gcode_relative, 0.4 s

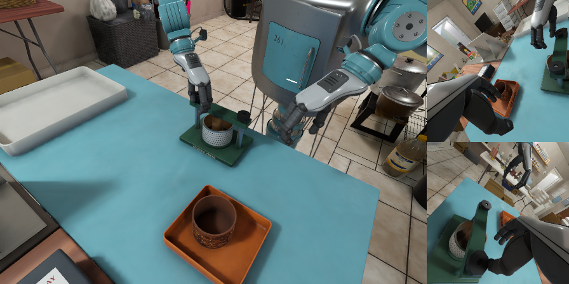R 499 -6 148, 0 0 -100, 11 99 0, 42, tips 11 22 123, 21 79 125, 4 79 126. L 435 278 217, 0 0 -100, -97 23 0, 52, tips 15 -13 125, 21 -80 125, 4 -81 125. Base. Camera 806 447 517, -46 -56 -69, -80 59 6

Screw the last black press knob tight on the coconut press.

T1 G91 G1 X-26.3 Y-17.0 Z0.4 A0.1 B-0.2 C5.0 S51.9
T1 M100 (thumb) 3.1 -4.2 0.8
